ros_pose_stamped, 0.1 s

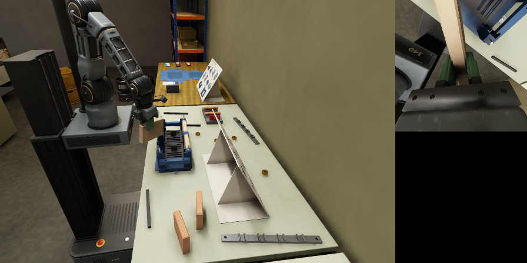R 278 -149 222, 4 10 -99, 70 -71 -5, 22. Base. Camera 347 -998 682, 16 85 -51, 98 -17 2
pose: {position: {x: 0.2785, y: -0.1487, z: 0.2215}, orientation: {x: -0.925, y: -0.377, z: -0.036, w: 0.041}}
gripper: {position: 0.0217}
base: {forward: 0.0000, left: 0.0000, turn_left: 0.000}

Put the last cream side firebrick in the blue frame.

pose: {position: {x: 0.2780, y: -0.1488, z: 0.2223}, orientation: {x: -0.925, y: -0.377, z: -0.037, w: 0.041}}
gripper: {position: 0.0002}
base: {forward: 0.0290, left: 0.0008, turn_left: 0.056}
